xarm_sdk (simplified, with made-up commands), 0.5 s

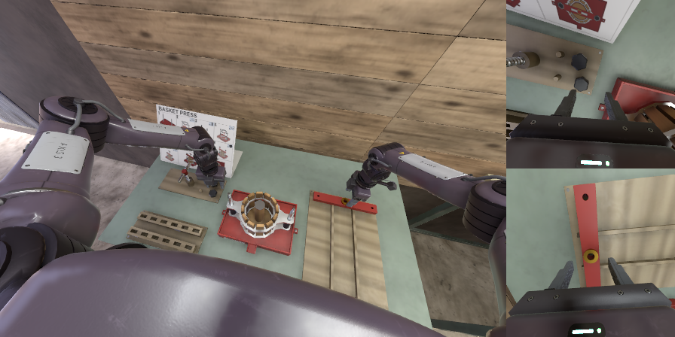R 576 -293 85, 0 0 -100, -100 0 0, 66. L 476 287 92, 0 0 -100, 16 -99 0, 54. Base. Camera 127 19 796, 56 15 -82, 26 -97 0
right.set_servo_cartesian([576.0, -293.4, 85.5, -179.9, 0.2, -89.8])
right.set_gripper_position(508)
left.set_servo_cartesian([476.0, 287.4, 92.4, -180.0, -0.1, 9.3])
left.set_gripper_position(414)
base.move(0.0, 0.0, 0.0)

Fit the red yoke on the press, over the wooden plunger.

right.set_servo_cartesian([576.1, -293.6, 85.6, -180.0, 0.2, -89.8])
left.set_servo_cartesian([468.0, 314.8, 66.0, -180.0, 0.1, 0.6])
